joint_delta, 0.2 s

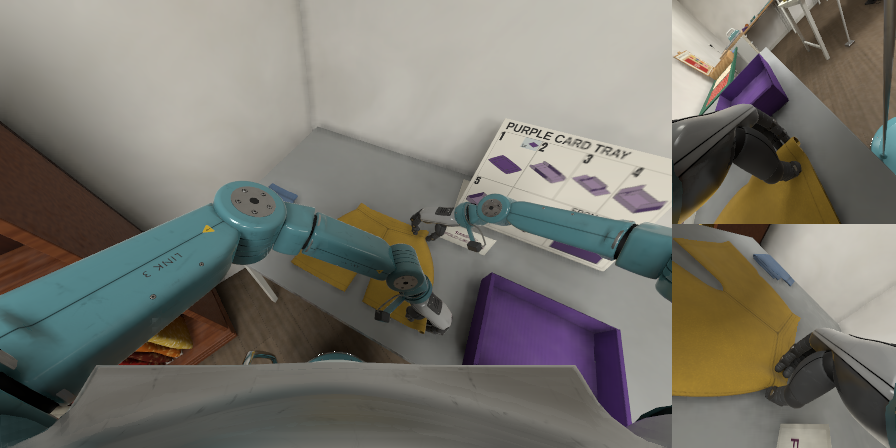R joints 64 54 -92 81 109 -25 -48, 496 -266 17, 4 5 -100, 60 80 6, 25, tips 16 24 125, 21 63 126, 4 65 125. L joints 74 -17 -118 73 -88 31 152, 241 -206 15, 1 3 -100, 42 91 3, 27, tips 15 -26 124, 21 -69 125, 4 -67 125. Torso joints 356. Base. Head 0 55. Camera 123 0 601, 57 0 -82, 0 -100 0

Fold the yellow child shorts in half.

R502496498500496502505489t500505499i500493499m500495500 L489512516504483513498493t500496500i500504500m500505500 B500500500
